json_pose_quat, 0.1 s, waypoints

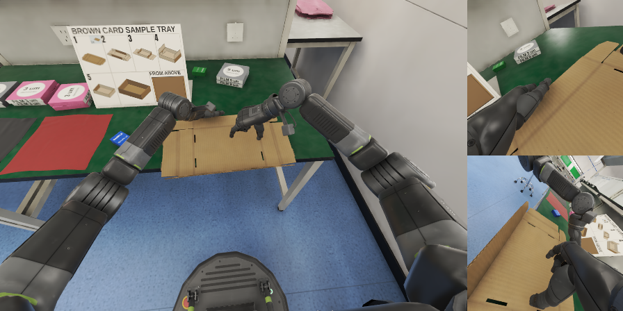R 554 -98 64, 14 5 -99, 14 99 7, 56, tips 15 -2 124, 15 95 125, 6 44 74, -10 40 66, -21 39 60. L 660 26 6, -7 -24 -97, -95 30 0, 0, tips 64 -96 80, 23 -80 105, 5 -84 112, -13 -78 106, -32 -68 91. Base. Head -6 46. Camera 151 -9 529, 57 -7 -82, -10 -99 2
{"right": {"position": [0.554, -0.098, 0.064], "rotation": [0.066, 0.072, 0.995, 0.029], "gripper": 0.056, "thumb": [0.015, -0.002, 0.124], "index": [0.015, 0.095, 0.125], "middle": [0.006, 0.044, 0.074], "ring": [-0.010, 0.040, 0.066], "little": [-0.021, 0.039, 0.060]}, "left": {"position": [0.660, 0.026, 0.006], "rotation": [0.101, 0.588, -0.799, 0.074], "gripper": 0.000, "thumb": [0.064, -0.096, 0.080], "index": [0.023, -0.080, 0.105], "middle": [0.005, -0.084, 0.112], "ring": [-0.013, -0.078, 0.106], "little": [-0.032, -0.068, 0.091]}, "base": [0.000, 0.000, 0.000], "head": [-0.101, 0.800]}

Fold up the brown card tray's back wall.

{"right": {"position": [0.566, -0.098, 0.053], "rotation": [0.061, 0.005, 0.998, 0.009], "gripper": 0.062, "thumb": [0.015, -0.006, 0.124], "index": [0.015, 0.099, 0.125], "middle": [0.007, 0.043, 0.075]}, "left": {"position": [0.660, 0.026, 0.007], "rotation": [0.104, 0.588, -0.799, 0.071], "thumb": [0.065, -0.096, 0.079], "middle": [0.005, -0.085, 0.112]}, "head": [-0.104, 0.800]}
